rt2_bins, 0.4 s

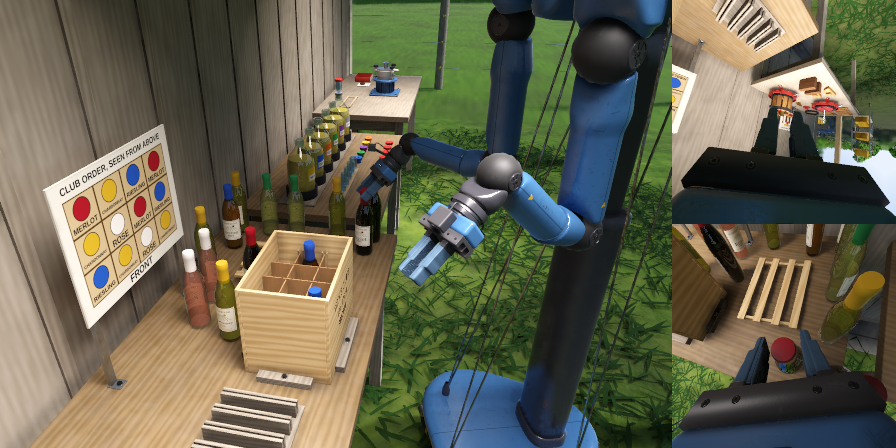R 420 -423 228, 70 10 -71, 14 -99 0, 44. L 443 391 453, 71 34 -62, -43 90 -1, 20. Base. Camera 623 1078 922, -6 -88 -47, -100 8 -2

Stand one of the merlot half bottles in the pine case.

0 128 128 128 128 128 128 208 128 128 128 128 128 128 201 128 128 128
